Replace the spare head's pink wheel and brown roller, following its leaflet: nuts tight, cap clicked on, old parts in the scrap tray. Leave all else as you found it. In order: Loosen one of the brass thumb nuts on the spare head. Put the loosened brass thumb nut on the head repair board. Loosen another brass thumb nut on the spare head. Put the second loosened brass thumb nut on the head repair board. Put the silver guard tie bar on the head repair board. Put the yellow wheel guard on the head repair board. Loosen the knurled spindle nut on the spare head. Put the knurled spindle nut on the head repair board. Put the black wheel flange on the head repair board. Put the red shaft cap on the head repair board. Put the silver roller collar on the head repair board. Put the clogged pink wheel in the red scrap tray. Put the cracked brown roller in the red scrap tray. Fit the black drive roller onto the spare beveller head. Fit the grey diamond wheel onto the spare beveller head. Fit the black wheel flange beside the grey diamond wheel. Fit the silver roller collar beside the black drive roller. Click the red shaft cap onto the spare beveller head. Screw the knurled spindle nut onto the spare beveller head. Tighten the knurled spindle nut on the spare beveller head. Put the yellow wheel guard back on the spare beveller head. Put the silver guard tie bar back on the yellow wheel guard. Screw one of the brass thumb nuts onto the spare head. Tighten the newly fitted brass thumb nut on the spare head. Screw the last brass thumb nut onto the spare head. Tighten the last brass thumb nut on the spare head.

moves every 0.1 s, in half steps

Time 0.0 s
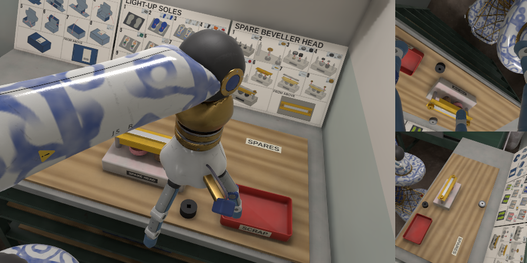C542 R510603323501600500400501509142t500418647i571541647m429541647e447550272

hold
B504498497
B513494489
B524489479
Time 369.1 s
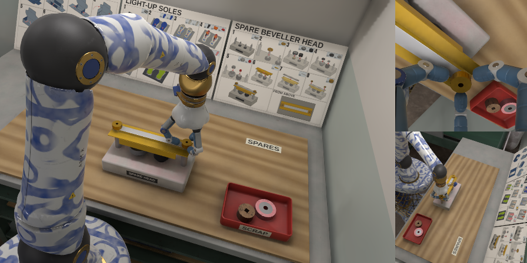C542 R511645396501600500600499505035t500475632i522512632m478512632e468550334

R500500500500380500500
R500500500499380502500
R500498500499380502500
R501500498500378500500
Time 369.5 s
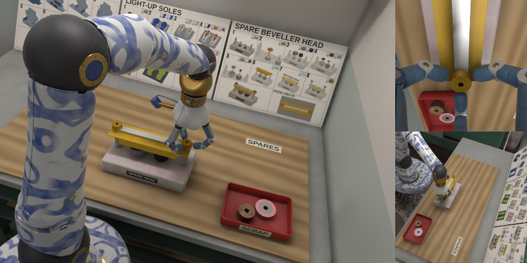C542 R511645396500600500560500580035t500474632i522512632m478512632e469550334

R500500500500380500500
R500500500500380500500
R500500500500380500500
R500498500500378500500
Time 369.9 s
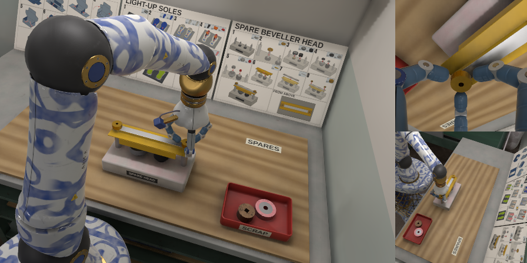C542 R511645396500600500476500597035t500474632i522512632m478512632e470550333

R500498500500378500500
R500500500500380500500
R500500500500380500500
R500500500500380500500
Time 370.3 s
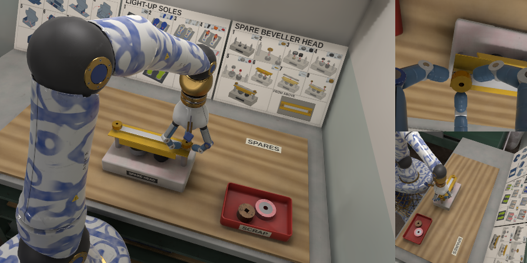C542 R511645396500600500410500543035t500474632i522512632m478512632e470550333

R500500500500380500500
R500500500500382500500
R500498500500384500500
R500498500500400500500t500506500i496498500m504498500
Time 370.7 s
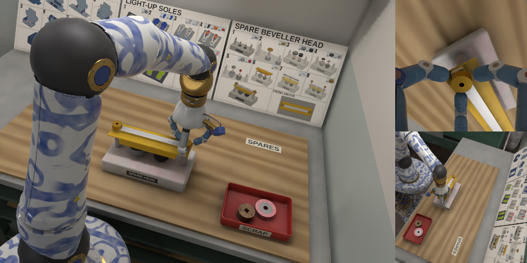C542 R511645396500600500409500459035t500474632i522512632m478512632e471551333

R500500500500428500500
R500500500500460500500i496498500m504498500
R500500500500484500500t500503500i496498500m504498500
Rt500504497i492496495m508496495
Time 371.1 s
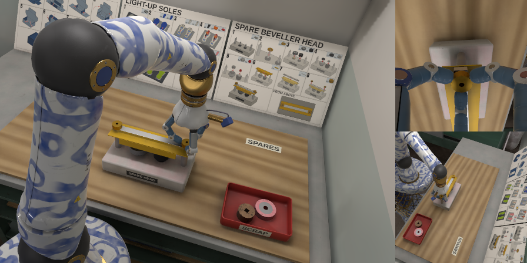C542 R511645396500600500429500430024t500480632i518510632m482510633e472551332

Rt500499500i498499500m502499500
Rt500503498i494497497m506497497
R500498500500510500500t500510494i486492490m515492490
R500498500500526500500t500517489i478488481m522488481
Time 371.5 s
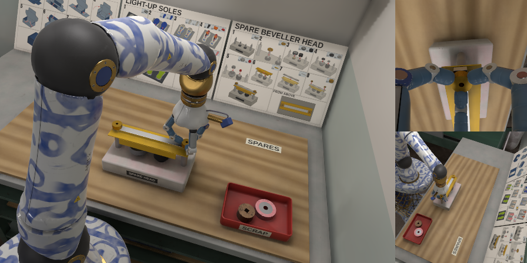C542 R511645396500600500427500432020t500482631i516509632m484509632e472551332

R500498500500554500500t500513491i481489484m519489484
R501498498501584498500t500509494i485492489m515491489
R500498500500606500500t500506497i490494494m510494493
R500498500500618500500t500505497
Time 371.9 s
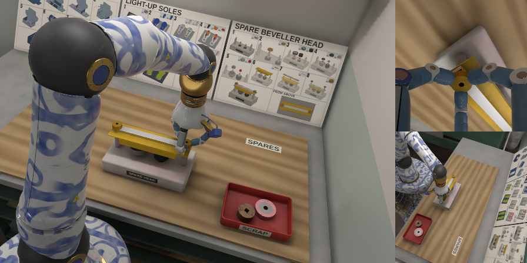C542 R511645396500600500400500491020t500482631i516508632m484509632e471550333

R500498500500622500500i490495494
R500498500500620500500i491495494m509494494
R500498500500620500500t500504498i492496495m508495495
R500498500500622500500i492497495m507496495
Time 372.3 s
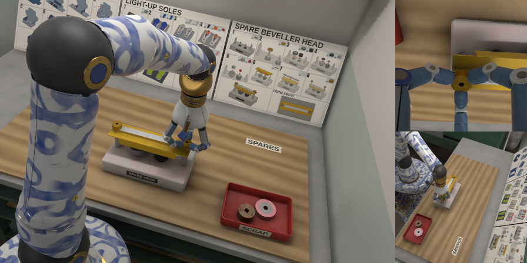C542 R511645396500600500430500572020t500482632i516508632m484509632e470550333

R500500500500620500500i493497496
R500500500500620500500t500503498m506496496
R500498500500622500500
R500498500500620500500
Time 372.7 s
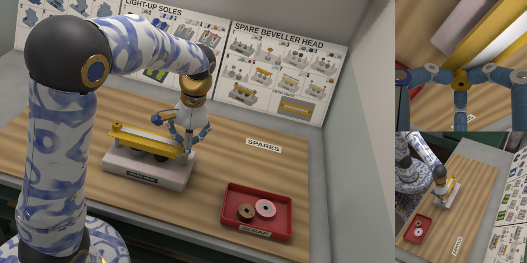C542 R511645396500600500511500599020t500481632i516508632m484508632e469550334

R500500500500620500500t500504498
R500500500500622500500
R500498500500622500500
R500498500500620500500t500505497i492497495m507496495
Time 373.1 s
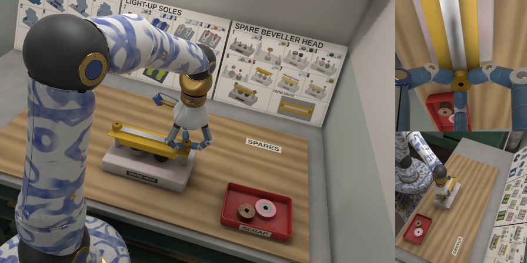C542 R511645396500600499584500555020t500481632i516508632m484508632e469551334

R500500500500620500500
R500500500500620500500
R502498501500620500500
R502498501501622498500i492496495m508496495
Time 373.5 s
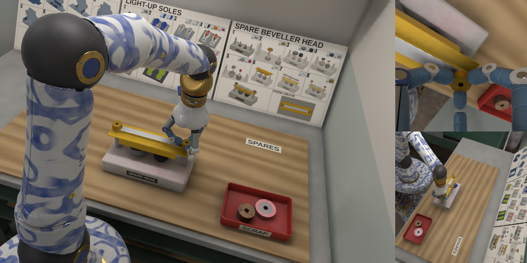C542 R511645396500600499596500471020t500481632i515508631m484508632e468551335

R502498501501620498500t500506497m509496494
R500498500500620500500
R502498501500620500500
R502498501500616500500
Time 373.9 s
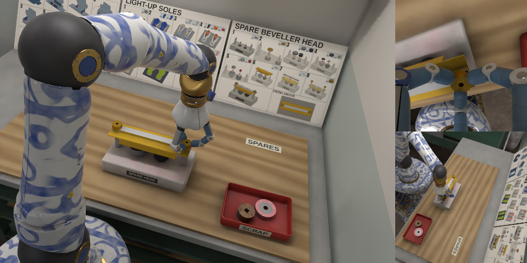C542 R511645396500600500548500412020t500482631i515508631m484508632e467551336

R502498501500598500500t500503498i496498497m505497497
R502498501500570500500t500499500i500499500m500499500
Ri501500500m499500500
R500500500500492500500t500498500i501501500m499500500
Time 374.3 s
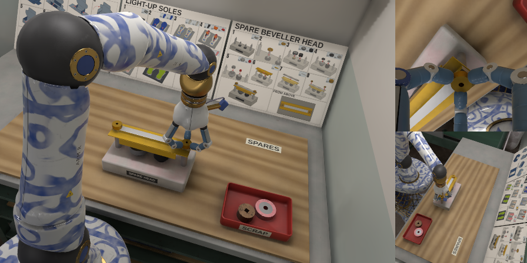C542 R511645396500600500499500400023t500480632i517509632m482509633e466551336

R500500500500450500500t500498500i502501500m498501500
R500500500500414500500t500497500i502501500
R500500500500392500500t500495500i505503500m496503499
R500500500500384500500t500496501m496503500
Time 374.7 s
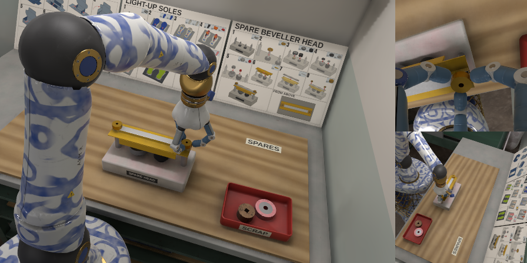C542 R511645396500600500559500419030t500476632i520511632m480511632e467551336

R501498498500380500500m497502500
R501498498500380500500
R500500500500380500500m500501500
R500500500500380500500
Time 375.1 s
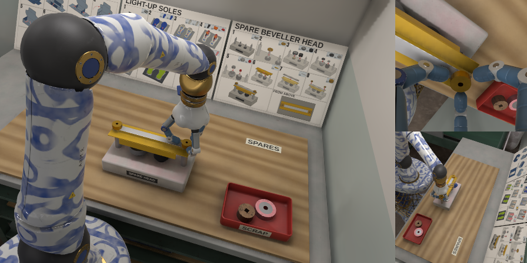C542 R511645396500600500600500494035t500475633i522512632m478512632e468551335

R500500500500380500500
R500500500500378500500
R500500500500378500500
R500498500500380500500
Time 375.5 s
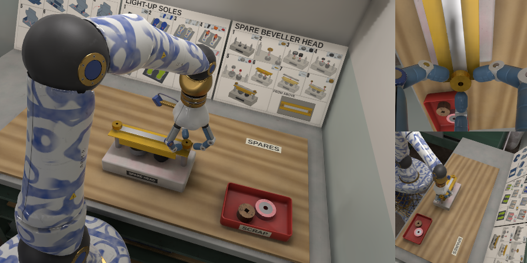C542 R511645396500600500568500573035t500475633i522513632m478513632e469550334

R500498500500380500500
R500500500500380500500
R500500500500380500500
R500500500500378500500
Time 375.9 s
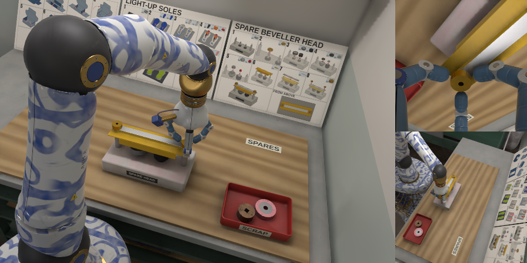C542 R511645396500600500487500599035t500475633i522513632m478513632e469550334

R500500500500380500500
R500500500500380500500
R500498500500380500500
R500498500500380500500
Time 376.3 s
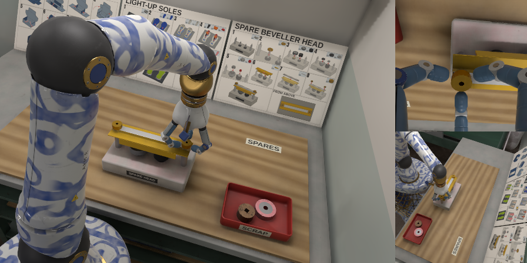C542 R511645396500600500415500553035t500475633i522513632m478513632e470550333

R500500500500380500500
R500500500500380500500
R500500500500380500500
R500500500501382498500
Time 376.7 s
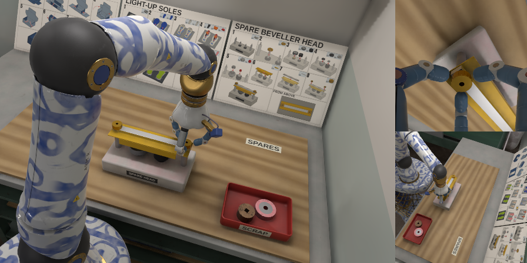C542 R511645396499600500405499469035t500475633i522513632m478513632e471551333

R500500500501400498500t500505500i496498500m504498500
R500498500500430500500
R500498500500460500500t500505500m504498500
R500500500500482500500t500503500i496498500m504497500
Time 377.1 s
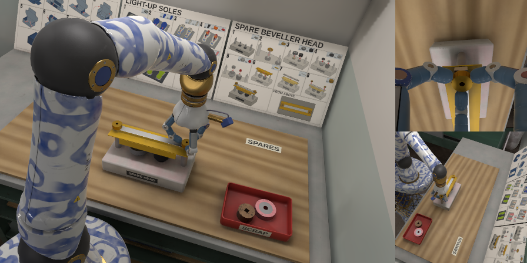C542 R511645396500600500428500430026t500480633i519511632m482511632e471550332

Rt500501498i496498498m503498498
R500500500t500509494i486492491m513492491
Rt500515490i480489484m520489484
R500498500500510500500t500513492i482490486m518490486
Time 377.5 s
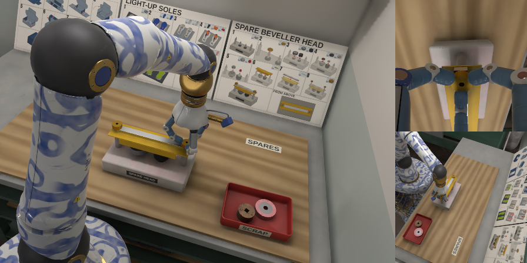C542 R511645396500600500429500430020t500482631i516509631m484509631e472551332

R500498500500528500500t500512493i483490487m517490487
R500498500500554500500t500510493i484491488m516491488
R500498500500586500500t500509495i486492490m515492490
R500498500500608500500m514492490
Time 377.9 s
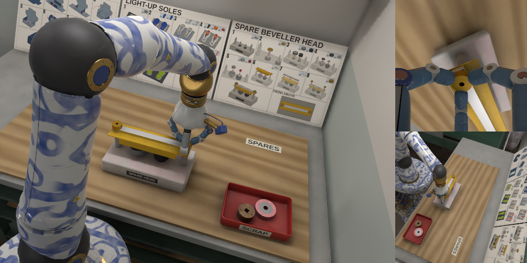C542 R511645396500600500404500471020t500482631i516509631m485509631e471550332

R500498500500616500500
R500500500500620500500i486493490
R500500500500622500500t500507496i488494492m512493492
R500500500499620502500t500506496i489494493m511494493
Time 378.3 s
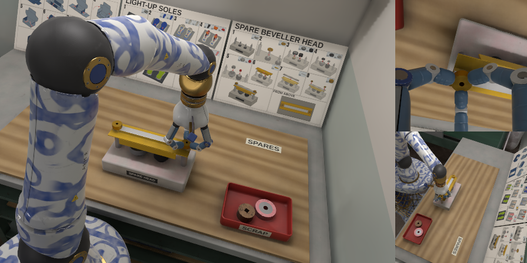C542 R511645396500600500416500555020t500482631i516509631m484509631e470550333

R500500500499620502500i490495493m510494493
R500500500500620500500t500505497i490495494
R502500501500622500500m509495494
R502500501500622500500
